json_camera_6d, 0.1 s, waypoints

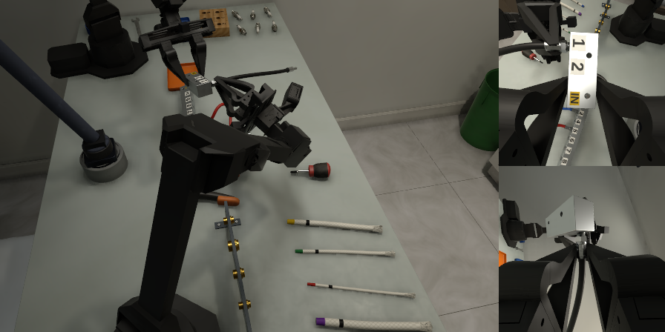R -57 -166 708, -73 -69 7, 23 -33 -91, 10. L -114 -177 729, 33 94 14, -88 35 -32, 30. Camera 672, 0 -65 -76
{"right": {"position": [-0.057, -0.166, 0.708], "rotation": [-0.648, 0.648, -0.400, 0.232, -0.333, -0.914], "gripper": 0.010}, "left": {"position": [-0.114, -0.177, 0.729], "rotation": [0.351, 0.016, -0.936, -0.878, 0.354, -0.323], "gripper": 0.030}}

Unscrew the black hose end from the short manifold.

{"right": {"position": [-0.057, -0.165, 0.708], "rotation": [-0.654, 0.654, -0.381, 0.265, -0.274, -0.924], "gripper": 0.007}, "left": {"position": [-0.114, -0.177, 0.729], "rotation": [0.349, 0.016, -0.937, -0.878, 0.354, -0.321], "gripper": 0.026}}
